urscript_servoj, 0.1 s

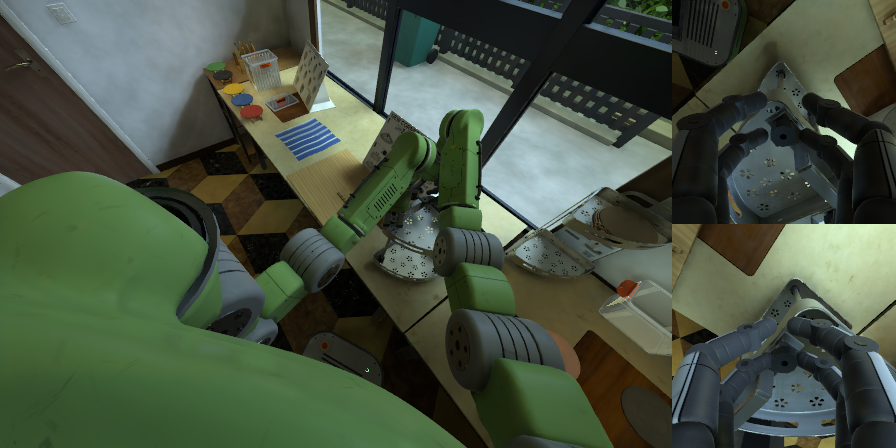R joints -17 50 14 46 126 140 -138, 653 -21 320, 0 0 -100, 18 -98 0, 8, tips 18 -13 145, 18 10 144, -18 18 146, -18 -18 146. L joints -18 -6 86 32 121 146 -18, 512 57 321, 0 0 -100, 93 37 0, 29, tips 18 23 147, 18 -22 147, -18 -22 146, -18 23 147. Torso joints 829. Base. Camera 97 31 901, 47 24 -85, 45 -89 0
servoj([-0.3004, 0.8760, 0.2394, 0.7944, 2.1943, 2.4496, -2.4004]) # right
rq_move(240) # right
set_thumb([0.018, -0.013, 0.145]) # right
set_index([0.018, 0.010, 0.144]) # right
set_middle([-0.018, 0.018, 0.146]) # right
set_ring([-0.018, -0.018, 0.146]) # right
servoj([-0.3182, -0.1041, 1.4982, 0.5586, 2.1186, 2.5483, -0.3200]) # left
rq_move(197) # left
set_thumb([0.018, 0.023, 0.147]) # left
set_index([0.018, -0.022, 0.147]) # left
set_middle([-0.018, -0.022, 0.146]) # left
set_ring([-0.018, 0.023, 0.147]) # left
set_torso([0.829])
set_base([0.000, 0.000, 0.0000])

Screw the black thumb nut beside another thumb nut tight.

servoj([-0.2894, 0.8744, 0.2070, 0.8487, 2.1603, 2.4929, -1.9909]) # right
rq_move(255) # right
set_thumb([0.018, -0.005, 0.141]) # right
set_index([0.018, -0.002, 0.139]) # right
set_middle([-0.018, -0.002, 0.138]) # right
set_ring([-0.018, 0.001, 0.138]) # right
servoj([-0.3340, -0.1145, 1.4368, 0.6733, 2.0356, 2.6506, 0.0744]) # left
rq_move(196) # left
set_middle([-0.018, -0.023, 0.146]) # left
set_base([0.000, 0.000, 0.0001])
